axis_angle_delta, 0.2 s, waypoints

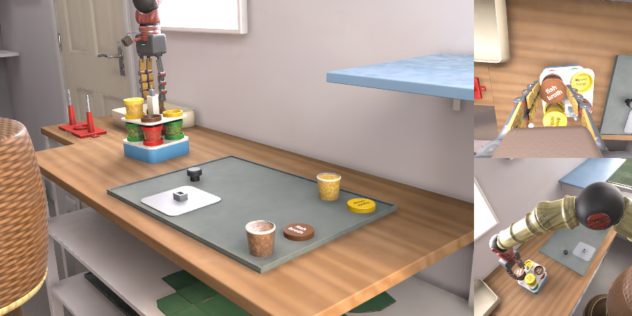R 687 279 978, 0 0 -100, 7 -100 0, 57. Base. Camera -173 -1149 1259, 61 74 -29, 76 -64 -4

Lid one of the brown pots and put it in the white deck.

position: 0.0 0.0 -0.2; rotation: 0.98 -0.21 -0.01 0.5; gripper: 7.1
base: 0.0 0.0 0.0
